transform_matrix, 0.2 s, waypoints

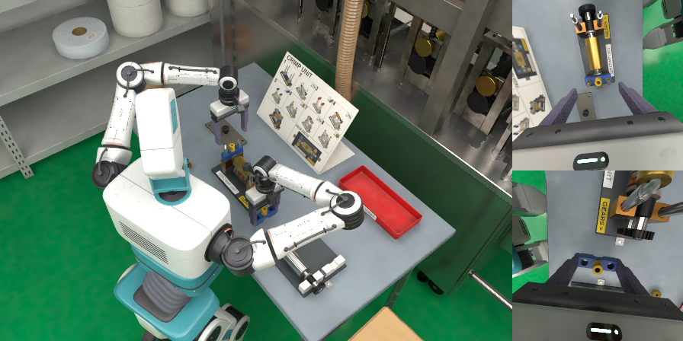R 340 -125 56, 0 0 -100, 95 -31 0, 84. L 480 116 201, 0 0 -100, -95 33 0, 100. Base. Camera -440 -624 1422, 53 36 -77, 57 -82 0
right matrix: 0.310 0.951 0.002 0.340 0.951 -0.310 0.002 -0.125 0.002 0.001 -1.000 0.056; gripper: 0.084
left matrix: -0.326 -0.945 0.004 0.480 -0.945 0.326 0.004 0.116 -0.005 -0.003 -1.000 0.201; gripper: 0.100
base: 0.000 0.000 0.000

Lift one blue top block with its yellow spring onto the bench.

right matrix: 0.310 0.951 0.001 0.333 0.951 -0.310 0.001 -0.132 0.001 0.000 -1.000 0.030; gripper: 0.074
left matrix: -0.310 -0.951 -0.001 0.476 -0.951 0.310 -0.002 0.111 0.002 0.001 -1.000 0.169
